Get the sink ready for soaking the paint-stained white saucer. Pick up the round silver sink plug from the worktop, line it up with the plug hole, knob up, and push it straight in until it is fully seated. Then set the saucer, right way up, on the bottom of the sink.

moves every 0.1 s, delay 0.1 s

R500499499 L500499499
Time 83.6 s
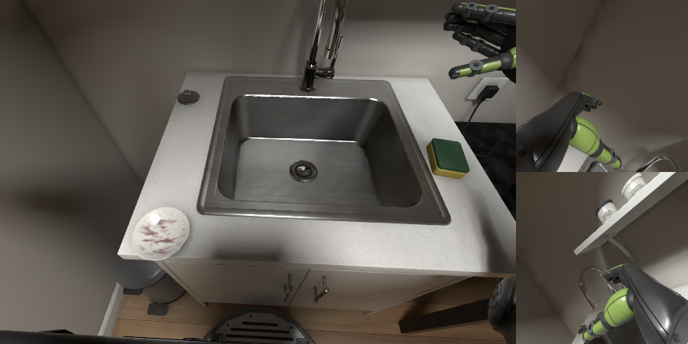C553 R574547346405512530524468591096t515488623i521606624m504606625r487607622l472604602e601607262 L452513340560529574575511435096t515512623i521394624m504394625r487393622l472396602e382549290

R500496499 L500496499
R500489499e500490501 L499489499e500491500
R500481499e500482500 L499481498e499482499
R499477498e500478500 L500477498e499478499
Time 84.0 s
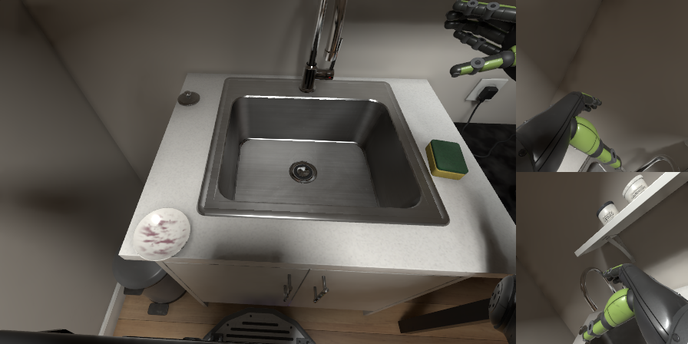C553 R574546346405512530524468592096t515488623i521606624m504606625r487607622l472604602e601608263 L452512340560529574575510435096t515512623i521394624m504394625r487393622l472396602e383550291

R499480498e499480499 L500481498e500481500
R500486499e499486499 L500487499e499487499
R500494499 Le499494499
hold
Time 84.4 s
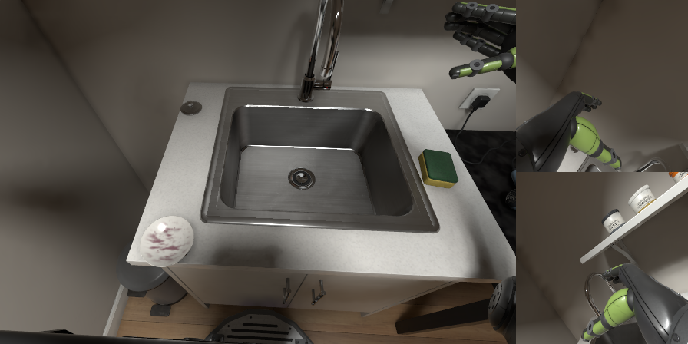C553 R574546345405513530524468591096t515488623i521606624m504606625r487607622l472604602e601607262 L452513340560529574575511435096t515512623i521394624m504394625r487393622l472396602e382549290

L499498498
hold
hold
hold
Li499500500m500513500r500505501
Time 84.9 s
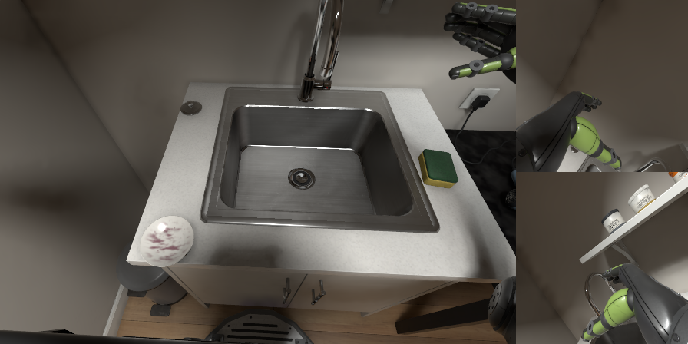C553 R574547345405512530524468592096t515488623i521606624m504606625r487607622l472604602e601607262 L452513340560529574575511435096t515512623i521394624m504394625r487393622l472396602e382549290

Li496500500m500539491r500528499l501515506
Li495500500m501556468r501560478l505546502
Li496500500m502545454r502557452l507562477
Lm502521461r505531448l506545453
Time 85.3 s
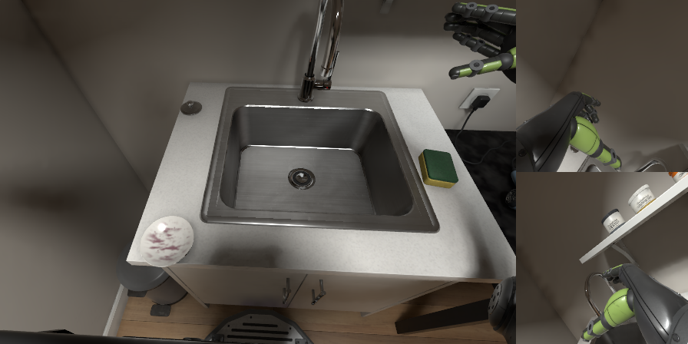C553 R574547345405512530524468592096t515488623i521606624m504606625r487607622l472604602e601607262 L452513340560529574575511435077t515512623i517395624m505446604r486443610l474431608e382549290

Ll503516461
Ll500500480
Ll501500496
L501502501t500491501i499514501l501500497
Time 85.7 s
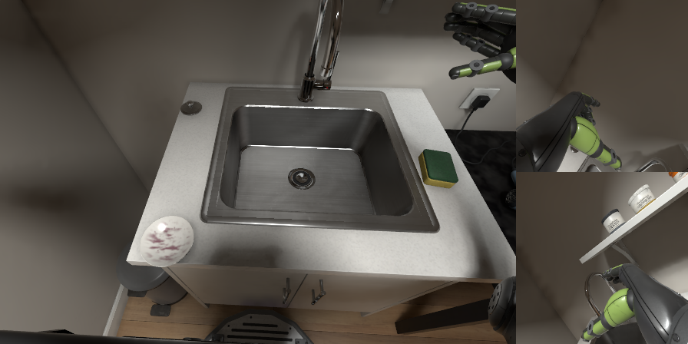C553 R574547345405512530524468592096t515488623i521606624m504606625r487607622l472604602e601607262 L452513340560529574575511435071t515512623i516395624m506457575r490459567l478461563e382549290

L504509505498499501500t500488501i499517501
L509519512496498502500t500486501i500514501
L514529520494497503500t500488500i500513500
L517537525492496503500t500487500i500513500e513505514
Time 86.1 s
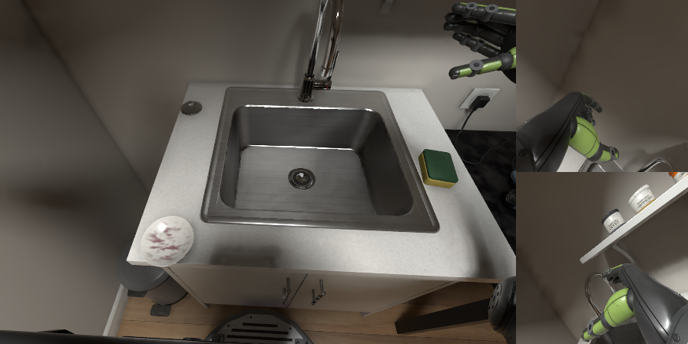C553 R574547346405513530524468592096t515488623i521606624m504606625r487607622l472604602e601607262 L455519344558533574576509436049t515498624i515412625m506457575r490459566l479461560e384550292

L518540526492495504500t500488500i500511500e514503514
L517540526492495504500t500488500i500505500e513499513
L516541527491496504500t500499500i500502500e515501513
L513541527491496504500t500491499i501512498m500500498r500500498l500500498e513498512
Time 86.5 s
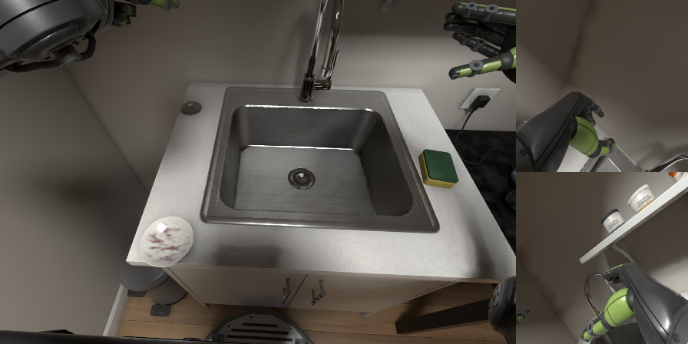C553 R574547345405513530524468592096t515488623i521606624m504606625r487607622l472604602e601607262 L461535354552544573580507440029t515485624i515425625m506457575r490459566l479461560e390551298

L510542528490495504500t500497500i500502500m499500500r499500500l500500499e514502512
L506542529491495504500t500499500i500499500e514507511
L503543530491495504500t500500501m500500501r500500501l500500501
L500542530490495504500
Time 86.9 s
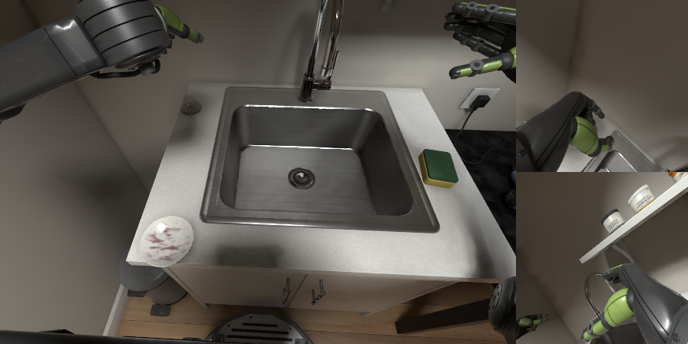C553 R574547345405512530524468592096t515488623i521606624m504606625r487607622l472604602e601607262 L466554367544557570583503445023t515480624i515428625m506457574r490460566l479461559e396553303

L497542530490495504500t500499500
L493541529490495504500
L488541529491495504500
L485540529491495504500
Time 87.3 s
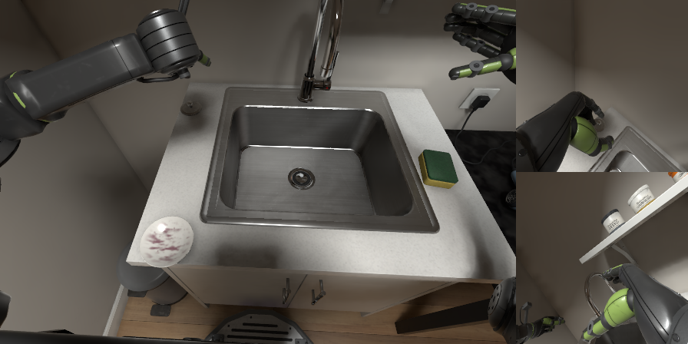C553 R574547345405512530524468592096t515488623i521606624m504606625r487607622l472604602e601608261 L464575381534571562587501451023t515480625i515427625m506457574r490460566l479461560e402558306

L482539529491495504500
L479538529490495504500
L476537529491495504500
L473535527491496504500
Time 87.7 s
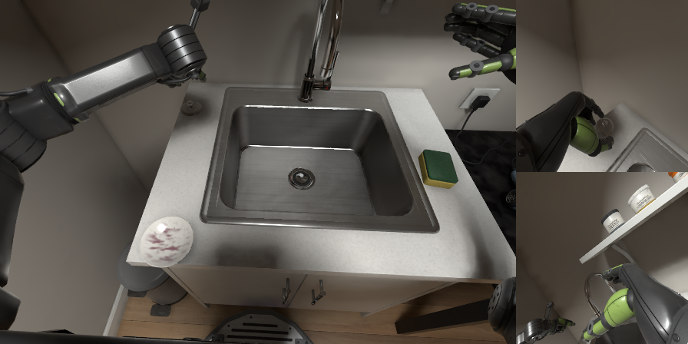C553 R574547345405512530524468592096t515488623i521606624m504606625r487607622l472604602e601608261 L456593394525581553591500458023t515480625i515427625m506457574r490460566l479461560e407562309

L472532524492496504500
L475526520493496503500
L481518514495497502500
L488509508
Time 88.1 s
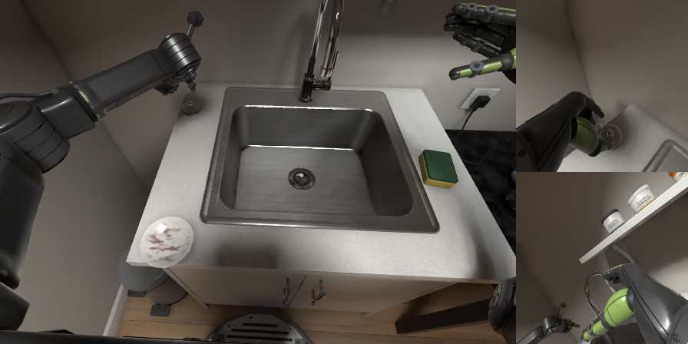C553 R574547345405512530524468592096t515488623i521606624m504606625r487607622l472604602e601608261 L446607404518588545593500463023t515480625i515427625m506457574r490460566l479461560e413564311

hold
L498499500500500500500
hold
L500499499
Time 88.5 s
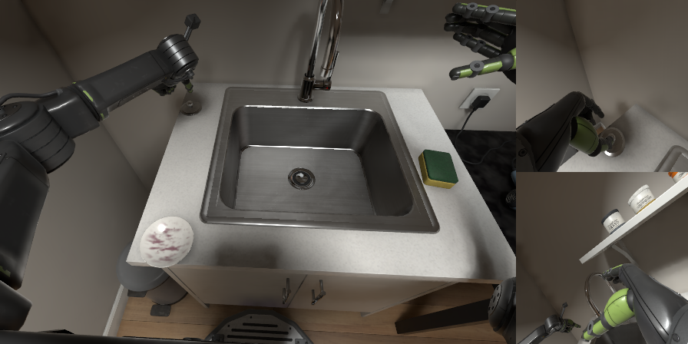C553 R574547345405512530524468592096t515488623i521606624m504606625r487607622l472604602e601608261 L443609406517588544593500464023t515480625i515427625m506457574r490460566l479461560e415565312

hold
hold
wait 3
L498498498
L498497498
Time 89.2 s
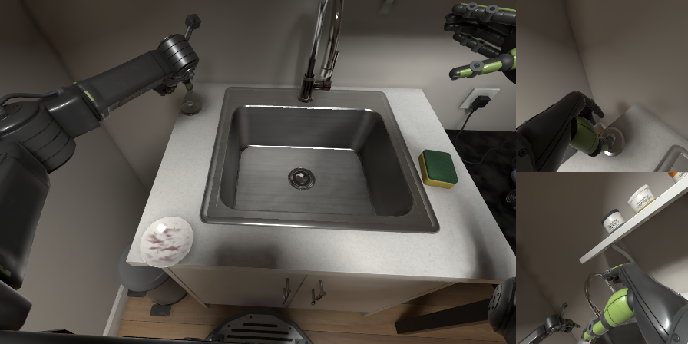C553 R574547345405512530524468592096t515488623i521606624m504606625r487607622l472604602e601608261 L444609406517588544593500464023t515480625i515427625m506457574r490460566l479461560e415565312

hold
hold
hold
L502509500
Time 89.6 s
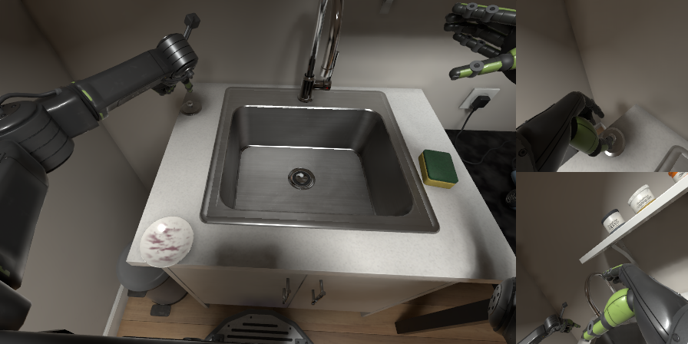C553 R574547345405512530524468592096t515488623i521606624m504606625r487607622l472604602e601608261 L443608406517588544593500464023t515480625i515427625m506457574r490460566l479461560e415565312

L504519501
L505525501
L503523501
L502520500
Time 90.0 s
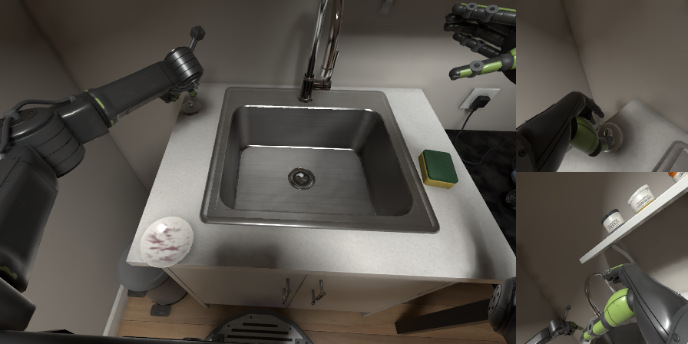C553 R574547345405512530524468592096t515488623i521606624m504606625r487607622l472604602e601608261 L445615406517588544593500464023t515480625i515427625m506457574r490460566l479461560e417568312

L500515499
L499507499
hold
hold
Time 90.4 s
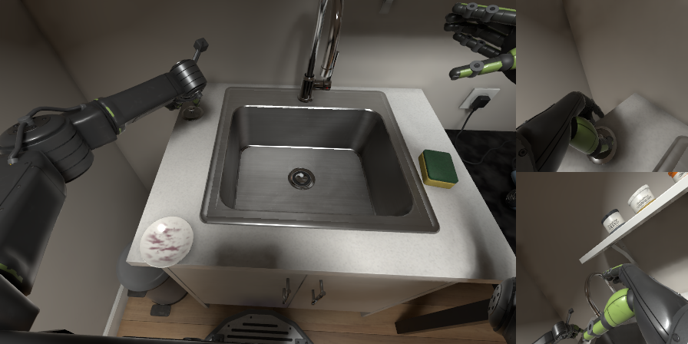C553 R574547345405512530524468592096t515488623i521606624m504606625r487607622l472604602e601608261 L445622407517588544593500464023t515480625i515427625m506457574r490460566l479461560e419571312

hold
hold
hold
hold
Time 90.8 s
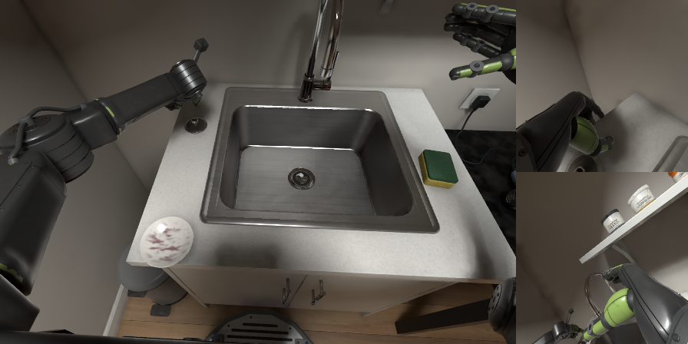C553 R574547345405512530524468592096t515488623i521606624m504606625r487607622l472604602e601608261 L445622407517588544593500464023t515480625i515427625m506457574r490460566l479461560e419571312

L500488498500503500500
L501477495500506500500
L503473483500508500500
L507479469500511500500
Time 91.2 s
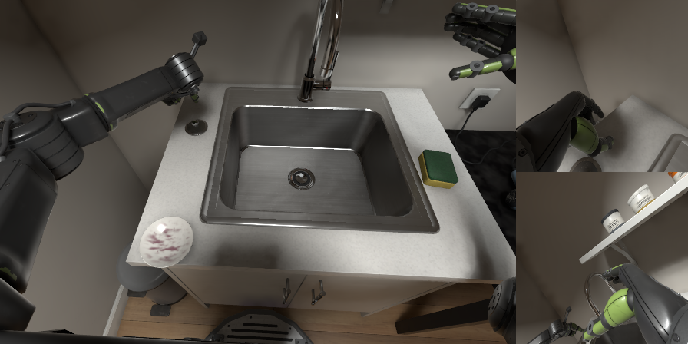C553 R574547345405512530524468592096t515488623i521606624m504606625r487607622l472604602e601608261 L446616405519588543591500459023t515480625i515427625m506457574r490460566l479461560e416569311

L510488459500511500500
L511496456500510500500
L510500463500509500500
L507500474500506499500
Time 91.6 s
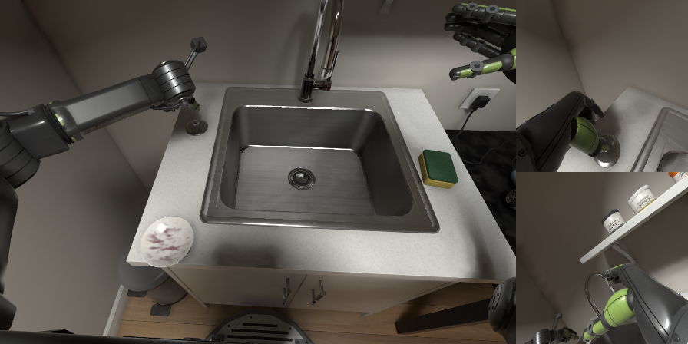C553 R574547345405512530524468592096t515488623i521606624m504606625r487607622l472604602e601608261 L451612389525588540584501445023t515480625i515427625m506457574r490460566l479461560e403567306

L504500486499503499500
hold
hold
hold
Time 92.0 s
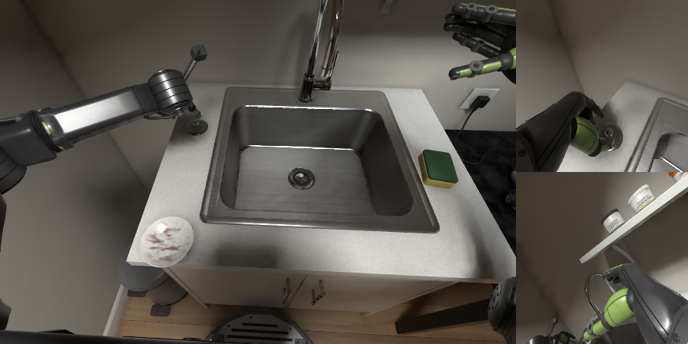C553 R574547345405512530524468592096t515488623i521606624m504606625r487607622l472604602e601608262 L452612384527588538581500442023t515480625i515427625m506457574r490460566l479461560e399567303

hold
L500507501
L500515503
L500519503
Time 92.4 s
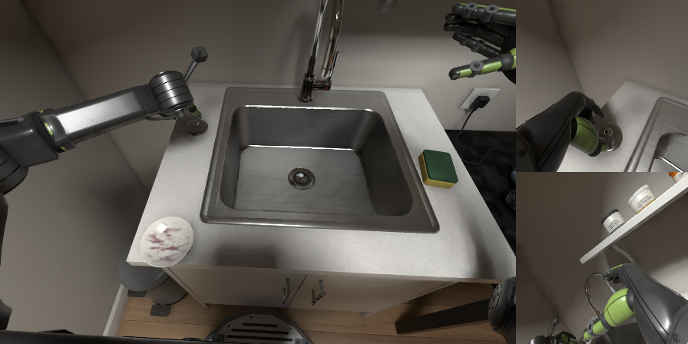C553 R574547345405512530524468592096t515488623i521606624m504606625r487607622l472604602e601608262 L453614384527588538581500442023t515480625i515427625m506457574r490460566l479461560e399568303

L500517502
L500514500
L500512499
L499506499
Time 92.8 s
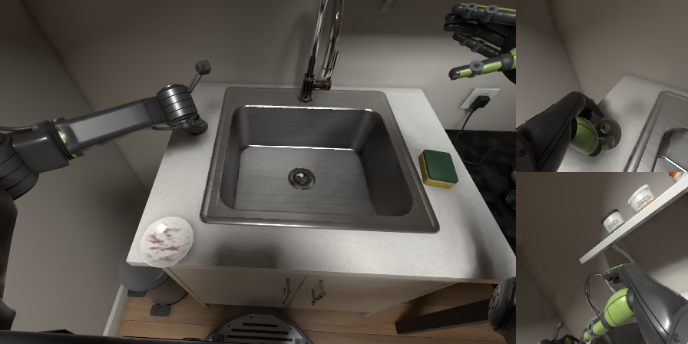C553 R574547345405512530524468592096t515488623i521606624m504606625r487607622l472604602e601608261 L453622385528588538581500442023t515480625i515427625m506457574r490460566l479461560e401571303

hold
hold
L500499499
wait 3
Lt500495500i500504500
hold
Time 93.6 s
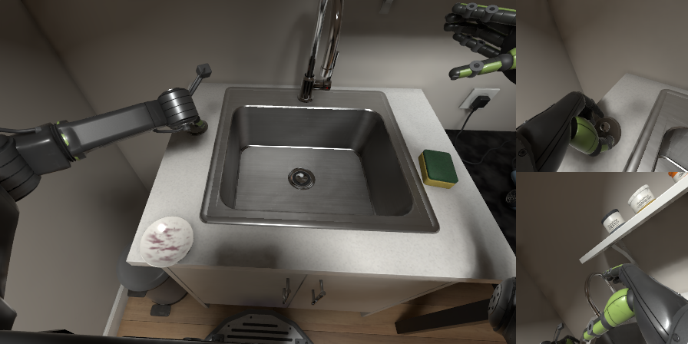C553 R574547345405512530524468592096t515488623i521606624m504606625r487607622l472604602e601608261 L453623385528588538581500442023t515480625i515427625m506457574r490460566l479461560e401572303

Lt500495500
Lt500495500i500504500
Lt500495500
Lt500495500i500504500
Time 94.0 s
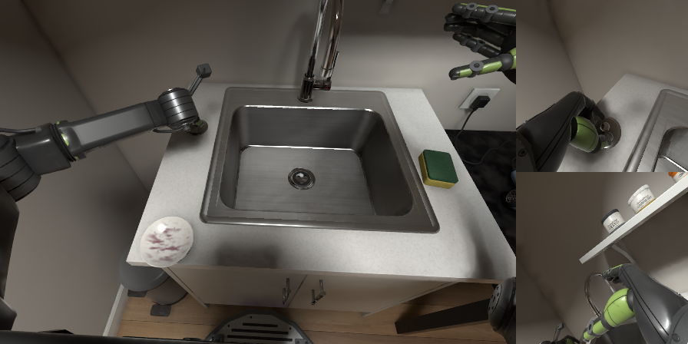C553 R574547345405512530524468592096t515488623i521606624m504606625r487607622l472604602e601608261 L453623385528588538581500442014t515473625i516432625m506457574r490460566l479461560e401572303

Lt500495500i500504500
Lt500496500i500504500
Lt500495500i500504500
Lt500499500i499500500
Lt500494498i500505499m500500499r500500499l500500499
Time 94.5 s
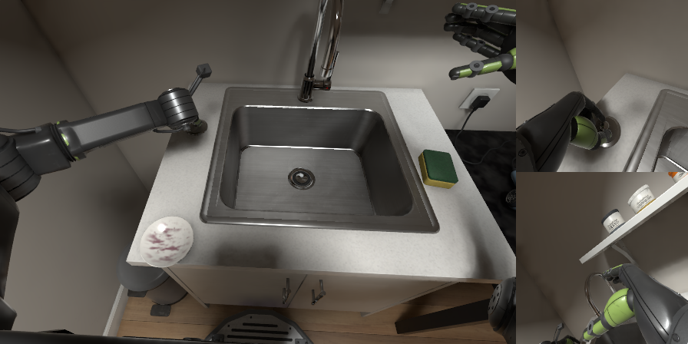C553 R574547345405512530524468592096t515488623i521606624m504606625r487607622l472604602e601608261 L453623385528588538581500442007t515469625i516436625m506457574r490460566l479461560e401572303

Lt501489496i502511497m500500497r500500497l501500497
Lt501486495i502514495
Lm500500497r500500497l501499497
L499493499t501486496i502514496m500500497r500500497l501500497
L500483499i502513496m500500497r500500497l500500498
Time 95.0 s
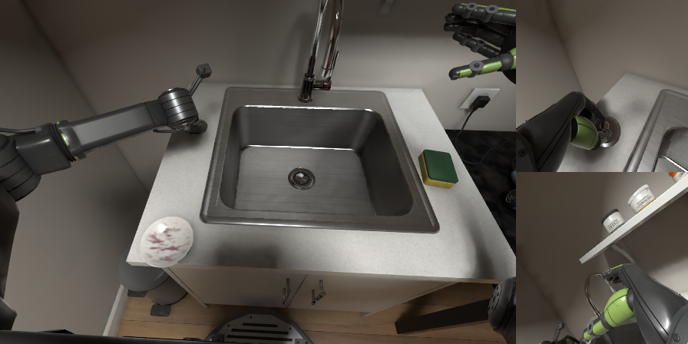C553 R574547345405512530524468592096t515488623i521606624m504606625r487607622l472604602e601608261 L453623385528588538581500442005t515467624i515437625m506457571r490460563l479461557e401572303

L505474497501502500500m500500497r500500497l500500498
L513469493500504500500
L525474488500508500500m500500497r500499497l500499498
L539484484500513500500
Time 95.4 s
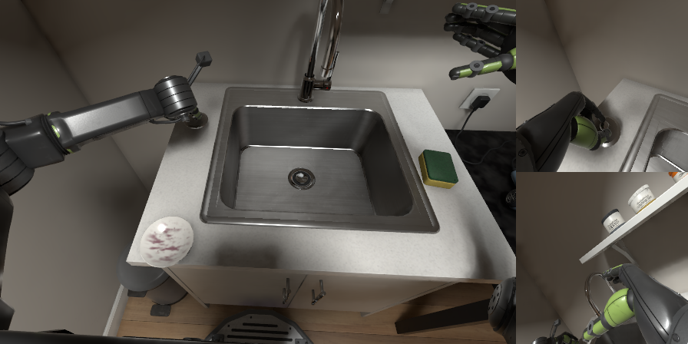C553 R574547345405512530524468592096t515488623i521606624m504606625r487607622l472604602e601608261 L456614384529588537580500439005t515467624i515437625m507456568r490460560l479460554e401568304

L547497481500516500500m500500497l500499498
L550504482500518500500i502514496r499499498
L549512484500518500500
L547518487500518500500m500499498r499499499l500499499
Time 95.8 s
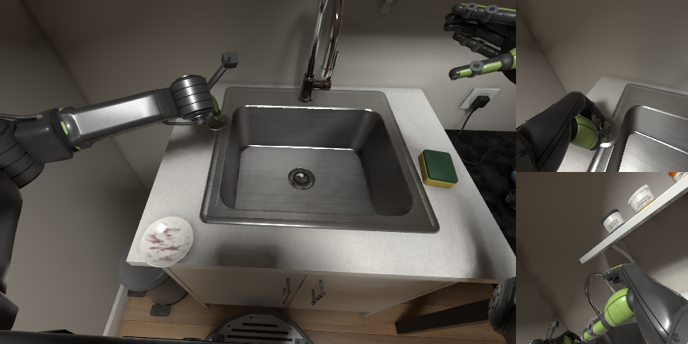C553 R574547345405512530524468592096t515488623i521606624m504606625r487607622l472604602e601608261 L471611378535588532567500426005t515467624i515437625m507456565r490459557l479459552e405568307

L544524491500518500500
L541530494500517500500
L540533496500517500500
L538535497501517500500
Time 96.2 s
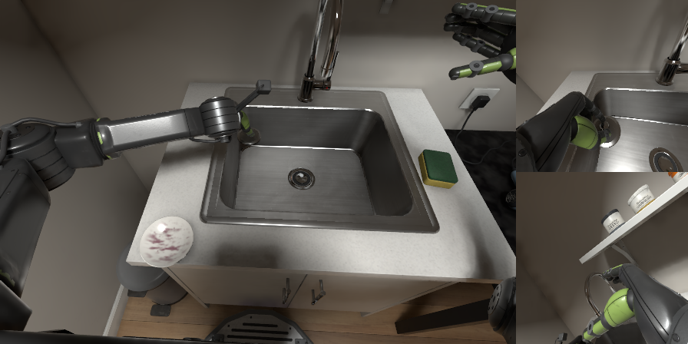C553 R574547345405512530524468592096t515488623i521606624m504606625r487607622l472604602e601608261 L492620373542589521545500411005t515467624i515437625m507455562r490458556l478458551e414573309

L538535497501516500500
L538536497500516499500
L537535498500516499500
L534533498501515500500
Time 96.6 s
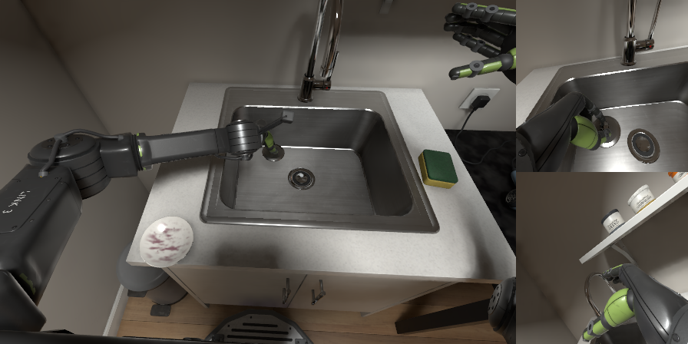C553 R574547345405512530524468592096t515488623i521606624m504606625r487607622l472604602e600608261 L510635371545589510522500402005t515467624i515437625m507455562r490458556l478458551e425580310

L528527498501512500500
L520518499500509500500
L511510499500505500500
hold
